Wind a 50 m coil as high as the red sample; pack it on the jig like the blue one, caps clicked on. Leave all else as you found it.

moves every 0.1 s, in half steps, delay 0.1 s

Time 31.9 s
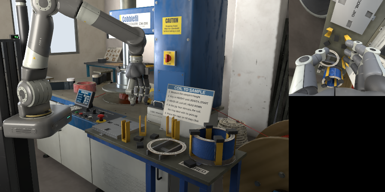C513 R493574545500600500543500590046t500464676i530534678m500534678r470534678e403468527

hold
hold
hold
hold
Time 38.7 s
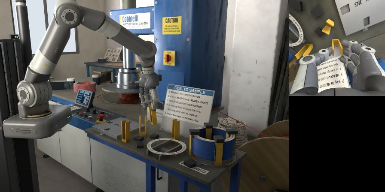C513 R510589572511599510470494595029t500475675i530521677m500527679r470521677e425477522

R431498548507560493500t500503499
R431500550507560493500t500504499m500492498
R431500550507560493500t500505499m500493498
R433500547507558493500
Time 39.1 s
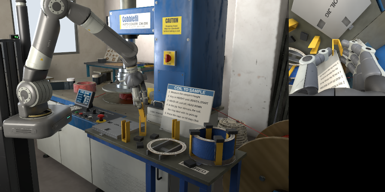C513 R494588583521597508516489598029t500474676i530521677m500526679r470521677e408469532

R436500545506556495500
R442500540506550495500
R449500535506544495500
R466508524504530498500t500504499m500494498
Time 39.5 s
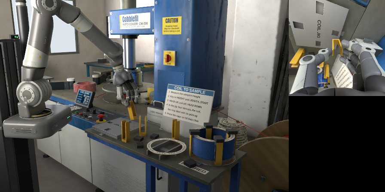C513 R480588593528596502554483582029t500474676i530521677m500526679r470521677e398467539

R483520512502514500500t500503499
R494518505
R498506502500502500500m500493498
R500500500
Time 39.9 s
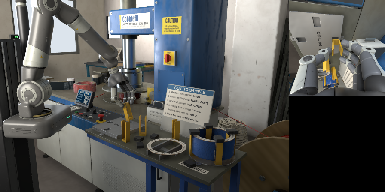C513 R475591596529596499565481573029t500474676i530521677m500526678r470521677e398467541

Rt500504499
hold
hold
R498506502500500496500
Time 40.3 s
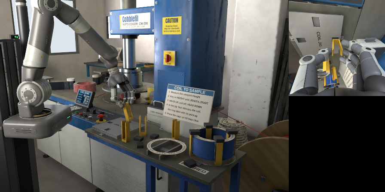C513 R475592596530596499565481573029t500474676i530521677m500526678r470521677e398467541

R496512504499502494500
R496512502
R496510500498500498500
R494506499
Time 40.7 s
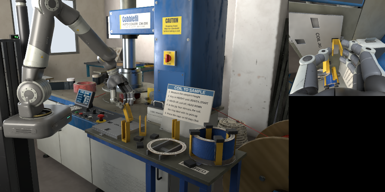C513 R474593597532595498566479573029t500474676i530521677m500526678r470521677e399467541

R492502499500500502500
R504500498503500512500
R518500496504500520500
R524504496506500523500
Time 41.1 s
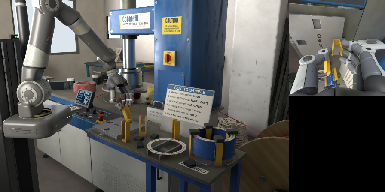C513 R474594597529596498566481573029t500474676i530521677m500526678r470521677e400467541

R523504494506500523500
R521506494504500522500e556516480
R518510496504500516500e550516483
R512510499503500510500
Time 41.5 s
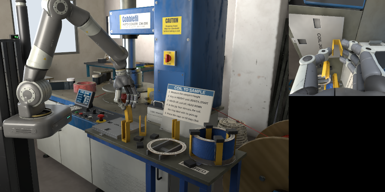C513 R478595596512599502569490572029t500474676i530521677m500526678r470521677e412471538

R506506499
R504504500500500502500
hold
R500502498
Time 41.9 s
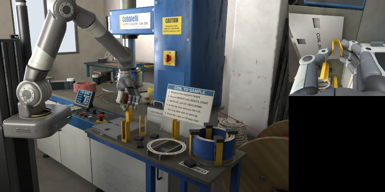C513 R480597596507600504569493572029t500474676i530521677m500526678r470521677e417472536

hold
Rt500503499m500495499
Rt500501500m500498500
Rt500499500i500501500m500501500r500501500
Rt500497500i500503500m500502500r500503500
Rt500496500i500504500m500503500r500504500
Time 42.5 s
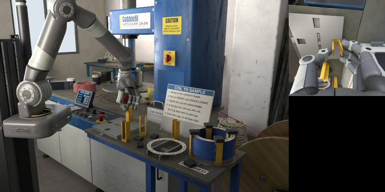C513 R480597596507600504569493572031t500473676i530521677m500528679r470521677e417472536

Rt500495500i500505500m500504500r500505500
Rt500489500i500513501m500511500r500513501
Rt500486500i500516501m500512500r500516501
Ri500513501r500513501
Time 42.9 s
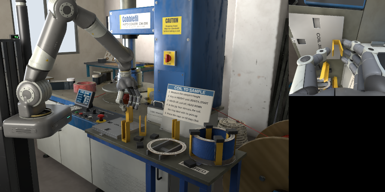C513 R480597595507600503569493572046t500466676i530531678m500535679r470531678e417472536

Ri500508500r500508500
hold
hold
R500498500t500499500
R500486500
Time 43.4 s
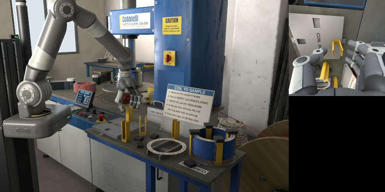C513 R480597595507600503569493572061t500457676i530542678m500542679r470542678e417472536

R500472500
R500458498500506500500
R502452496500512500500
R512466481500520500500
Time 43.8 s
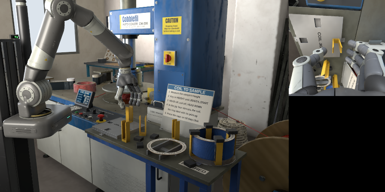C513 R480591595507600503570493571061t500457676i530542678m500542679r470542678e413471536

R520488462500530502500
R532500440502540502500
R539500428502550502500
R540500421500554502500
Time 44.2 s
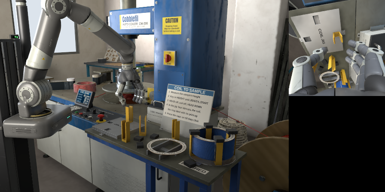C513 R485587587507600502584493553062t500457676i530542678m500542679r470542678e410470535

R540502421500554502500
R540500421500554500500
R540500423500554500500
R534502436500544500500
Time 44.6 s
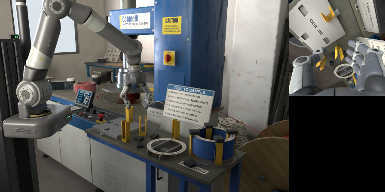C513 R494587570506600500599494513062t500457676i530542678m500542679r470542678e411470532

R525506453500532500500
R513514472500520500500
R507522487500508500500
R502516496500502500500
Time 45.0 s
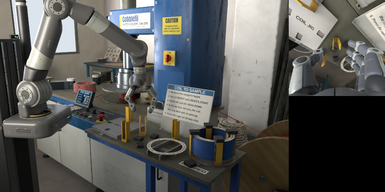C513 R499589559506600500599494487062t500457676i530542678m500542679r470542678e414471530

hold
hold
hold
R500508502t500504500i500496500m500495499r500496500
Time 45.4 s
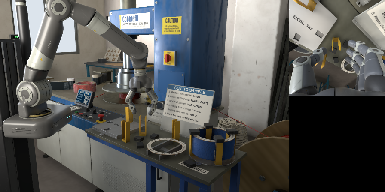C513 R500591558506600500599494486062t500457676i530542678m500542679r470542678e415472530

R500516502t500512500i500488500m500487499r500488500
R498526502t500512500i500488500r500488500
R498532502t500512500i500488500m500488500r500488500
R500528502t500502500i500499500m500499500r500499500
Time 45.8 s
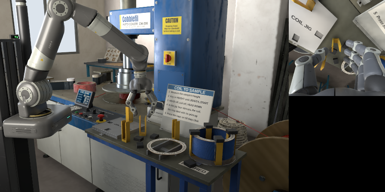C513 R500594559506600499599494486044t500465676i530533678m500532678r470533678e417473530

R500518502t500505499i500498500m500498500r500498500
R500508500t500505500i500495500m500495500r500495500
Ri500495500m500495500r500495500
Rt500504500i500495500m500496500r500495500
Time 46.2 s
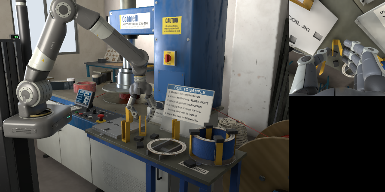C513 R500599559506600499599494486032t500471676i530528678m500527678r470528678e420474530

Rt500503499i500500499m500499500r500500499
Rt500507497i500499499m500496498r500499499
Rt500509497i500498499m500495498r500498499
R500498500m500494498
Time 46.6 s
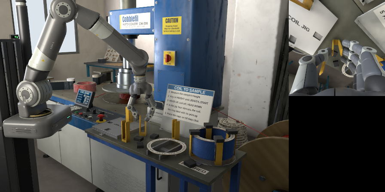C513 R500599559506600499599494486029t500474675i530524677m500526678r470524677e420474530

R500486500i500498499m500493498r500498499
R498472500t500508497i500496499m500490497r500496499
R496456500500494500500t500508498
R494450501502486498500i500498500r500498500
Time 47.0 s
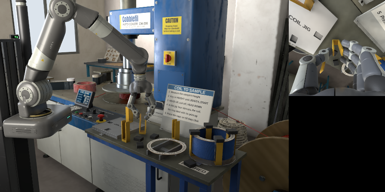C513 R499596559506600499599494486028t500476675i530521676m500528678r470521676e418473530

R478466500506480497500t500507498
R454488501508472499500m500489497
R432498503512460499500t500506498m500491498
R416500505514450499500t500505499
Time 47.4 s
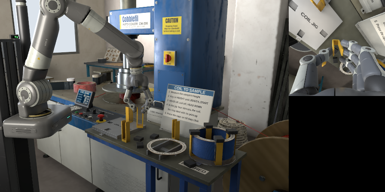C513 R494588559507600504600493501028t500476675i530520676m500528678r470520676e408469530

R414500503516448498500t500504499i500501500r500501500
R416500503516450498500i500501501r500501501
R418500505514452499500t500504499
R418500505514452499500
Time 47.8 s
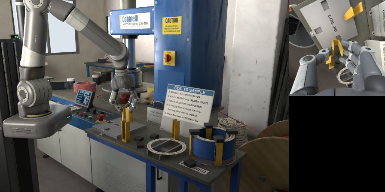C513 R475588560505598518592488538028t500476675i530520677m500528678r470520677e391465535

R424502504514456499500t500503499m500492498
R436502503512462499500i500501500m500493499r500501500
R456508503508472501500t500503499
R478518502504486502500t500503499
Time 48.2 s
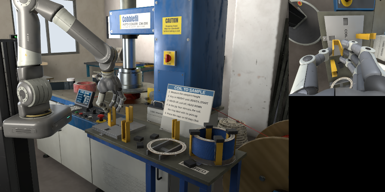C513 R459589561500596528574481564029t500475675i530521677m500527678r470521677e378465541

R492516501m500493498
R496506498500498502500t500502500
Rm500492498
hold
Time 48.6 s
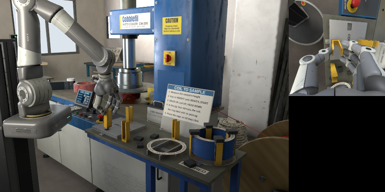C513 R456591562498595530570480569029t500475676i530522677m500527679r470522677e379465540

Rt500504499m500493498
R500506502502500500500m500495498
R500512502504502500500m500495499
R500514500
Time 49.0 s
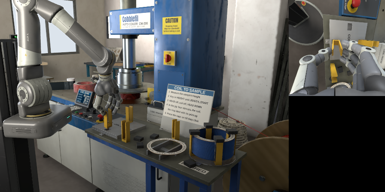C513 R456592562498595530570480569029t500474676i530522677m500526678r470522677e380465540

R500510500502500500500t500504499
R500506496
R501504490t500503499
R498502498494500497500
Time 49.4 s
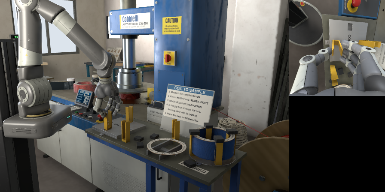C513 R456594562498595532570479568029t500474676i530522677m500526679r470522677e382465539

R495500513483500494500i500501500r500501500
R492500523475500495500
R492504523475500495500
R496508521479500494500
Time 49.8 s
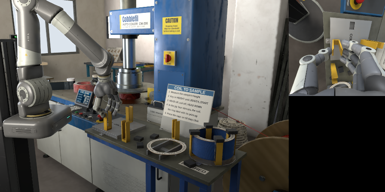C513 R455595563501598521569484570029t500474676i530522677m500526679r470522677e378465541

R496508519483500496500t500504499m500494498
R495508515488500497500i500499500r500499500
R499506510494500497500
R498504504498500498500
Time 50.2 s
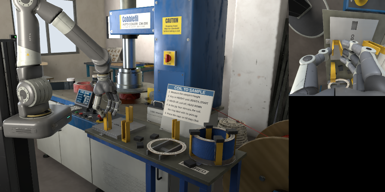C513 R454597567504600508569492572029t500474676i530522677m500526678r470522677e377465543

R498504502
R500504500
hold
Rm500495499
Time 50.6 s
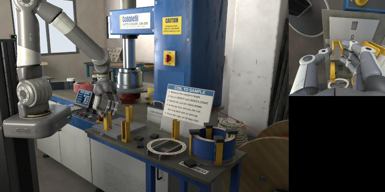C513 R454597568505600507569492572029t500474676i530522677m500526678r470522677e377465543

Rt500501500m500497500
Rt500499500m500501500
Rt500498500i500502500m500501500r500502500
Rt500497500i500504500m500503500r500504500
Rt500496500i500505500m500504500r500505500
Rt500491500i500510501m500508500r500510501
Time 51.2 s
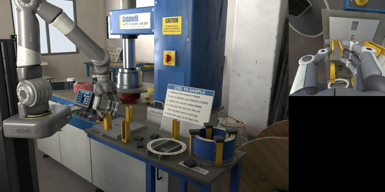C513 R454597568505600507569492572033t500472676i530524677m500529679r470524677e377465543

Rt500485500i500516501m500514500r500516501
Rm500510500
Ri500509500r500509500
hold
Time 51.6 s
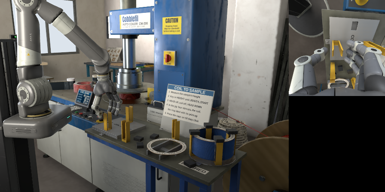C513 R454597568505600507569492572058t500459676i530539678m500541679r470539678e377465543

hold
hold
R500490500
R500474500
R502460500500496500500
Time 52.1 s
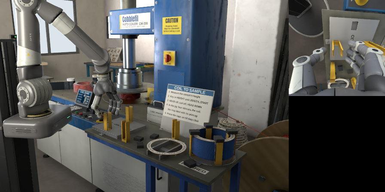C513 R454596568505600507569492572061t500457676i530541678m500541679r470541678e376465543

R506452497498492500500
R527464491498486500500
R556484482500478500500
R582498473500472502500
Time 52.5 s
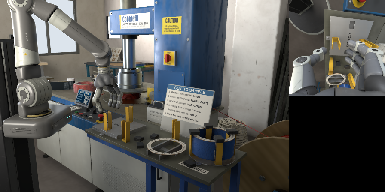C513 R456587567505600506564492576061t500457676i530541678m500541679r470541678e372465545

R593502468500468502500
R597500470498466500500
R597500470498466498500
R597500468500466498500
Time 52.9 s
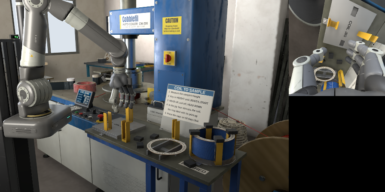C513 R476587561502600507544493589061t500457676i530541678m500541679r470541678e394466534

R597500468500464498500
R597500468500464498500
R597500470500466498500
R597500470498466498500
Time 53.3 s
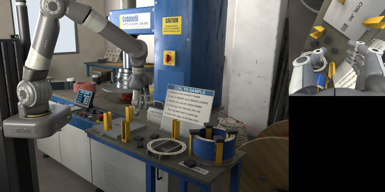C513 R498587554500600507518493598061t500457676i530541678m500541679r470541678e414472524

R595500470498466498500
R595500470500466496500
R597500470500466496500
R593502470498468498500
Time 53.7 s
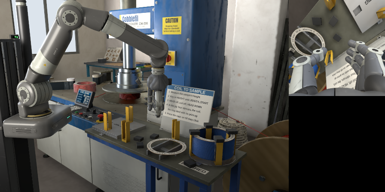C513 R520587547499600507491493599061t500457676i530541678m500541679r470541678e432482518

R586504473498470498500
R562510481500478498500
R531520491500488498500
R512518497
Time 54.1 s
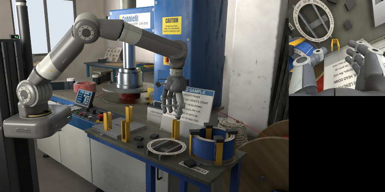C513 R538588541497600506469494595061t500457676i530541678m500541679r470541678e446495516

hold
hold
hold
hold
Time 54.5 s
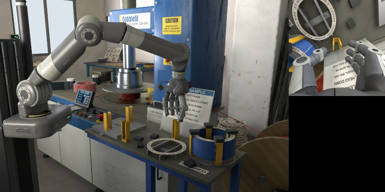C513 R540591540498600505467494594061t500457676i530541678m500541679r470541678e448496515

R498508500500498500500t500505500i500495500m500494500r500495500
R498516500t500512500i500488500m500487500r500488500
R498526502t500512500i500488500m500487500r500488500
R498532502t500512500i500487500m500487500r500487500
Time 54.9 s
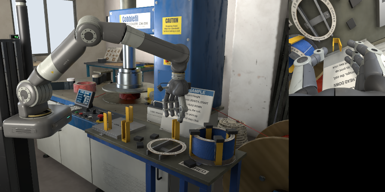C513 R539592541498600505467494594052t500461676i530537678m500536679r470537678e448496515

R500528500t500506500i500495500m500494500r500495500
R500520500t500506500i500494500m500495500r500494500
Rt500503499i500498499m500497499r500498499
Rt500506498i500497499m500495498r500497499
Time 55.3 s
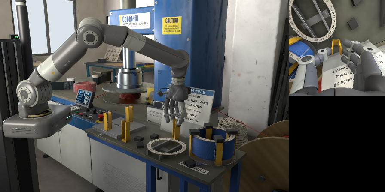C513 R539598541498600505467494594031t500471676i530526678m500525679r470526678e450498515

Rt500510497i500496499m500493498r500496499
Rt500510497i500496499m500493498r500496499
Rt500510497i500496499m500491498r500496499
Ri500497499m500490497r500497499
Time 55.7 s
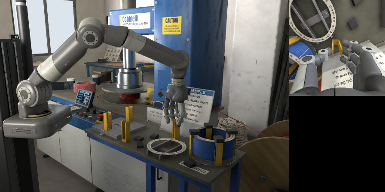C513 R539599541498600505467494594028t500474675i530521677m500526679r470521677e450498515

R500498500t500506498m500490498
R500486500t500505499i500500501m500491498r500500501
R500470500500498500500
R496456500502496500500t500504499m500492498
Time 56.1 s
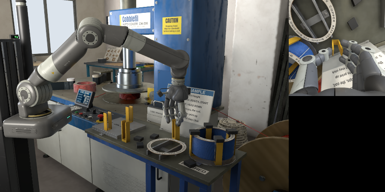C513 R539597541498600505467494594028t500475675i530519677m500526679r470519677e449498515

R490452503504496498500t500503499i500501500r500501500
R467468510504492498500t500502499i500502500m500493498r500502500e467472487
R442488520506486497500t500501500
R424496526510482497500m500494498
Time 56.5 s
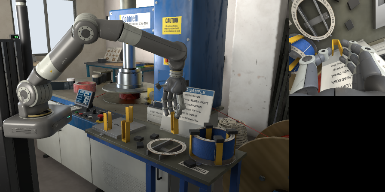C513 R536589542499600508462493592029t500474675i530520677m500526679r470520677e444493514

R413498531512482497500t500503499m500492498
R407500532512480495500t500505499m500493498
R407500534510480495500i500499500r500499500
R407500534510480497500
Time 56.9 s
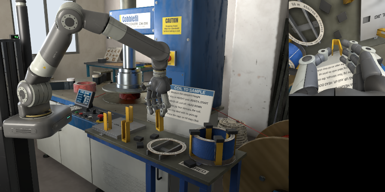C513 R517589549501599515449488585029t500473676i530522678m500525679r470522678e429482511

R409500532512480497500
R407500532512480497500
R409498532512480497500t500504499m500494499
R417500531512482497500t500503499i500501500r500501500
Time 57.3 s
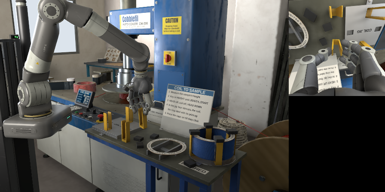C513 R496589556502597523436484575029t500473676i530521677m500525679r470521677e413474513

R428502526510484499500
R454510517506488499500m500494498
R479518508
R494514503502498502500
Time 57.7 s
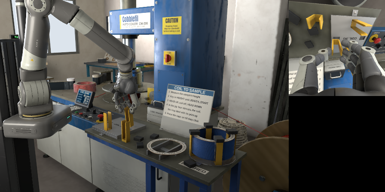C513 R481590562502596529427482566029t500473676i530521678m500525679r470521678e401469518

R498504500m500494498
Rt500504499
hold
hold
